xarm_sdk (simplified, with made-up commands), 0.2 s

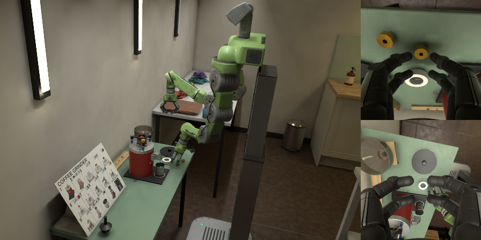R 472 -266 1020, 0 0 -100, -98 -21 0, 20, tips 19 -18 131, 18 18 130, -18 18 130, -18 -18 130. L 365 -100 754, 27 1 -96, -1 100 0, 29, tips 18 23 146, 18 -23 146, -18 -23 146, -18 23 146. Base. Camera -53 1595 1811, 21 -89 -40, -96 -26 7
right.set_servo_cartesian([472.1, -266.4, 1019.7, -180.0, 0.1, -78.0])
right.set_gripper_position(137)
right.move_thumb(18.7, -18.3, 130.6)
right.move_index(18.4, 18.1, 130.4)
right.move_middle(-18.4, 17.9, 130.4)
right.move_ring(-18.4, -18.1, 130.2)
left.set_servo_cartesian([364.9, -100.4, 754.2, 179.9, 15.7, -179.2])
left.set_gripper_position(199)
left.move_thumb(18.4, 22.5, 146.2)
left.move_index(18.4, -22.9, 146.3)
left.move_middle(-18.4, -22.5, 145.9)
left.move_ring(-18.4, 22.6, 146.1)
base.move(0.0, 0.0, 0.0)

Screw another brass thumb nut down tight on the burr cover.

right.set_gripper_position(136)
right.move_thumb(18.7, -18.4, 130.6)
right.move_index(18.4, 18.2, 130.3)
right.move_middle(-18.4, 18.2, 130.0)
right.move_ring(-18.4, -18.2, 130.1)
left.set_servo_cartesian([364.8, -100.3, 742.5, 180.0, 15.7, -179.3])
left.set_gripper_position(149)
left.move_thumb(18.4, 17.5, 145.2)
left.move_index(18.4, -15.9, 145.3)
left.move_middle(-18.4, -15.5, 144.9)
left.move_ring(-18.4, 15.6, 145.1)
